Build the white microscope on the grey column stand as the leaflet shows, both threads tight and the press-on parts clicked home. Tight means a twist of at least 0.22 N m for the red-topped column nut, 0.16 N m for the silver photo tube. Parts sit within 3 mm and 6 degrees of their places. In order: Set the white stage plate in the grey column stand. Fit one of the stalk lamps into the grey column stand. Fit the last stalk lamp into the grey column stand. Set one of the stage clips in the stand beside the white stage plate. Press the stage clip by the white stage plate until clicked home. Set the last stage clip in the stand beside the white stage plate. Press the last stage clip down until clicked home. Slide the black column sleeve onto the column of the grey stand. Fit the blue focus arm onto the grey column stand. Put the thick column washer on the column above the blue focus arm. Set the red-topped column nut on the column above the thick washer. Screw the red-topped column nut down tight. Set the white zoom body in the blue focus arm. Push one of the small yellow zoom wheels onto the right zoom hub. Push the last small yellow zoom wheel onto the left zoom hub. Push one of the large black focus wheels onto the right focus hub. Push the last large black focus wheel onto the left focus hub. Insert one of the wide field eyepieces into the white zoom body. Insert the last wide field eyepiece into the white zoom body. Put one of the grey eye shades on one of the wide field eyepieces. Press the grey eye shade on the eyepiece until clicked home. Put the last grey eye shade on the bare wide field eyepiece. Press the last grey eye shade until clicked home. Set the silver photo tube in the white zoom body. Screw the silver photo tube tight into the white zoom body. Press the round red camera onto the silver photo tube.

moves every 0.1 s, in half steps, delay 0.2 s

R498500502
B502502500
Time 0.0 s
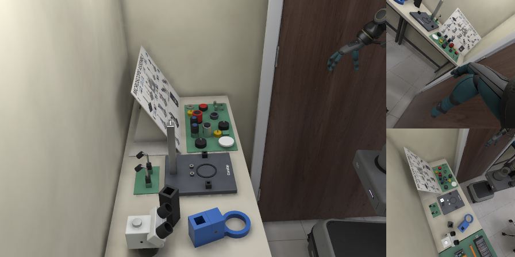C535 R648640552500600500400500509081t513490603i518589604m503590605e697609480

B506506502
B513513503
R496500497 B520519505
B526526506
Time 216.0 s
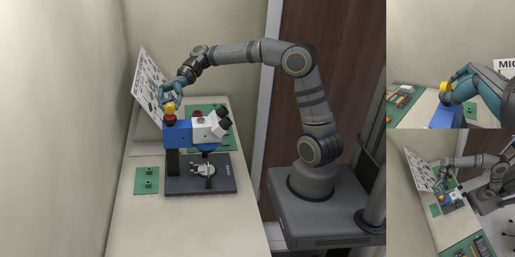C535 R485628469503550414400498496014t512522604i513558605m505538553e577596473

R600584582496502544500
R603598546497502546500
R594592510498504542500
R564566472500502531500
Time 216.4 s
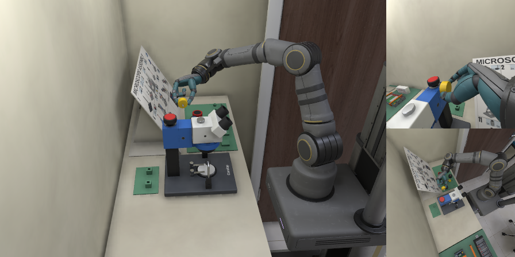C535 R499638485490547412403475498014t512522604i513558605m505538553e582597479

R536536450499500518500
R513514456
hold
hold
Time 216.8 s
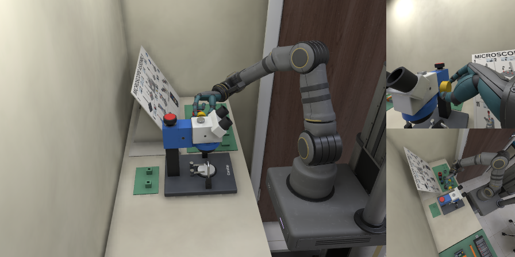C535 R509648481480543412409458500014t512522604i513558605m505538553e585596477

hold
R498500498
R499498496500498500500
R500498492500496500500
R498498489
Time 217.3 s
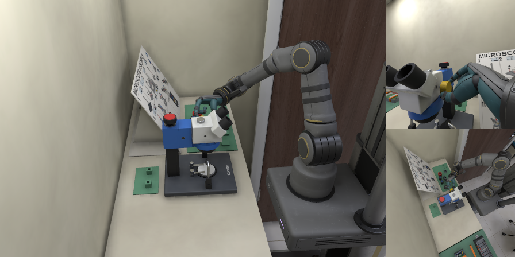C535 R509649479480543412409458500014t512522604i513558605m505538553e585596477

R498500487
R498500487
R500500488
R500500490
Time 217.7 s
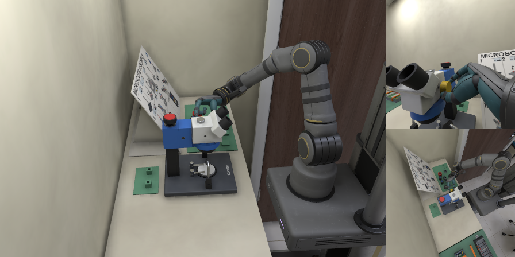C535 R509648477482543412409458498014t512522604i513558605m505538553e585595476

R500500490
R500500488
R500500488
R500500488
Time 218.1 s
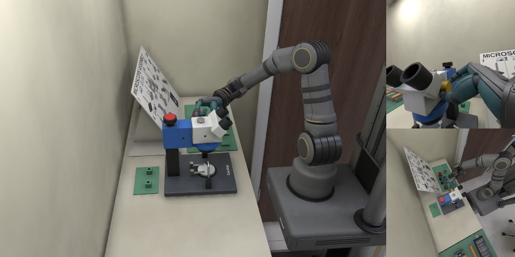C535 R510648475482543412409458498014t512522604i513558605m505538553e585595474

R500498488
hold
hold
hold
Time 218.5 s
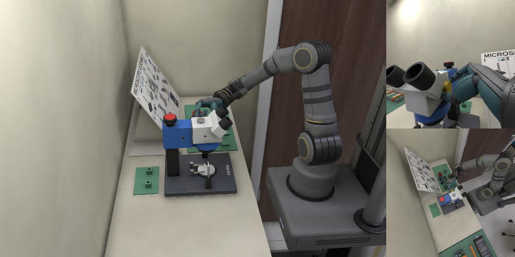C535 R510648474482543412409458498013t511522604i512558605m505538553e586594473

R501500496t503514497i502485496
R500500500t501505499i501495499
Rt500499500i500501500
R499500504t500499500i500501500
R498500522t500498500i500501500
R495500548t500498500i500502500
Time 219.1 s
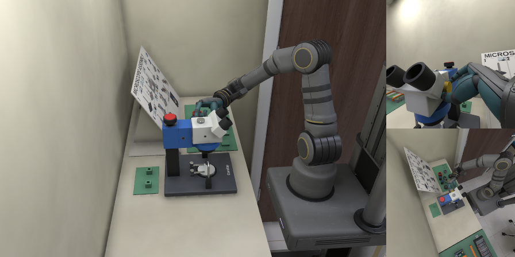C535 R510648474482543412409458498016t511521604i512560605m505538553e585594474

R491500578t500494500i500505500m500500501e500528555
R486500595t501494500m500499505
R484500593i501503500m500498506
R486500575m500499506
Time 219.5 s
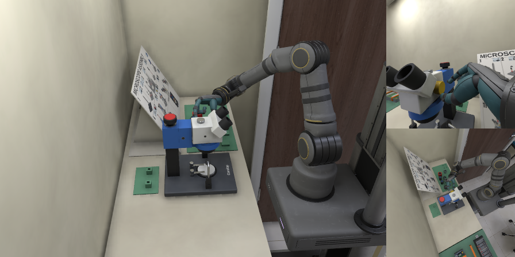C535 R509648483482543412409458498021t511517604i512563605m505538553e585599482

R491500545m500500505
R496500520
hold
Rm500500501
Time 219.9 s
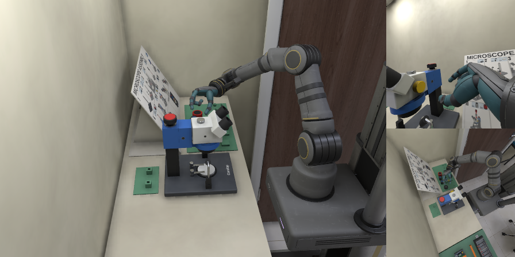C535 R507648495482543412409458498024t512514604i513565605m505536561e584603488

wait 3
B496500500
B483500500
B467501500
B455501500
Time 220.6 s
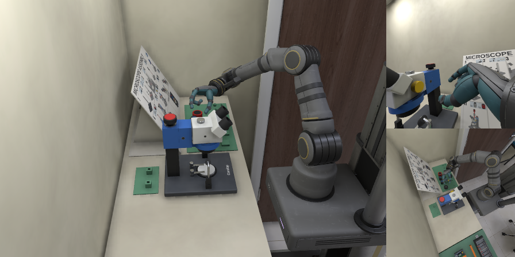C535 R508649495482543412409458498025t512514604i513565605m505536562e586603488

B453501500
B460501500
B474501500
hold
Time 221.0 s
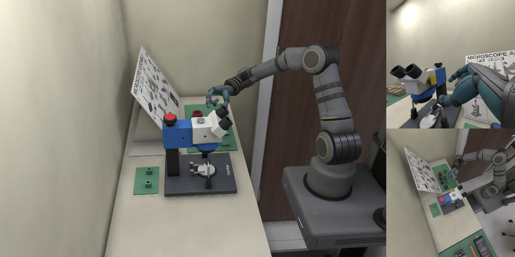C535 R526648496482543412409458498025t512514604i513565605m505536562e604603489

hold
hold
hold
hold
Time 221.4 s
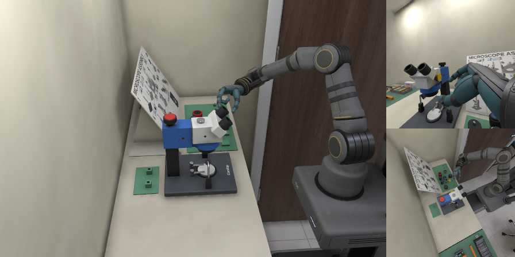C535 R529649496482543412409458498025t512514604i513565605m505536562e606603489

hold
hold
R497514514509508485500
R495528526516516468500
R491540539528528448500
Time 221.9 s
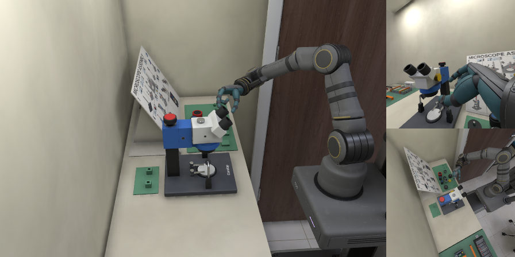C535 R530649496482544412409460498025t512514604i513565605m505536562e607603489

R490544543534536437500
R489542545541546434500
R492538543543552435500
R492536541544558439500
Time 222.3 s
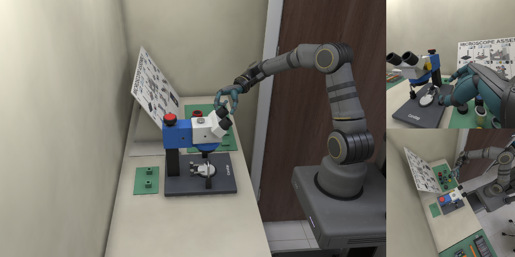C535 R528656503484562423401487510025t512514604i513565605m505536562e605599482

R491534537545560443500
R492534533546560452500
R492534529545560458500
R493532525541556467500
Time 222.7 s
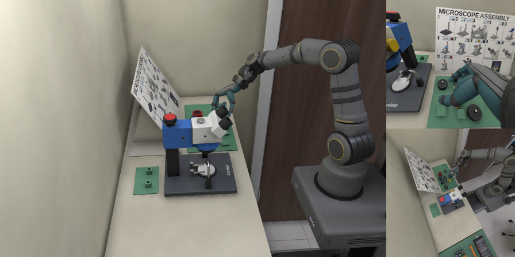C535 R527664511490585448411516543025t512514604i513565605m505536562e605593470

R492530521535550474500
R493528517532544480500
R493528513528540483500
R494530509527538485500
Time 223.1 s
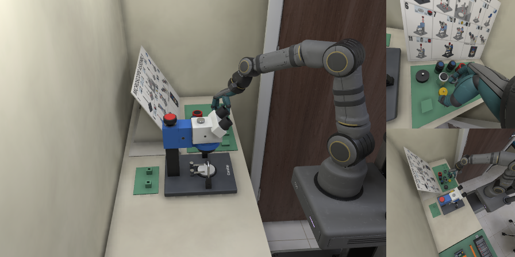C535 R526670517495596474437517576025t512514604i513565605m505536562e603592464

R497534507527536489500
R497538506527536489500
R497542506524534492500
R497548504520526494500
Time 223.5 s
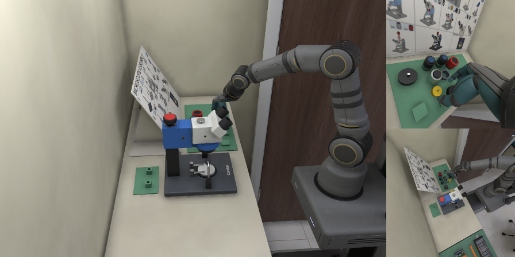C535 R526675518497599489455509589025t512514604i513565605m505536562e598593461

R500550502513516496500
R500536500
hold
hold
